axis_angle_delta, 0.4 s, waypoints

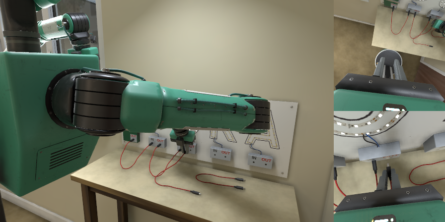R 649 -146 104, 42 5 -91, 12 -99 0, 11. L 338 133 464, 20 4 -98, 15 -99 -1, 26. Camera -210 -586 532, 82 52 -23, 54 -84 0

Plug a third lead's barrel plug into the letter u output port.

right position: 0.3 0.0 0.0; rotation: 0.41 -0.81 0.43 0.3; gripper: 0.0
left position: -0.1 0.0 0.0
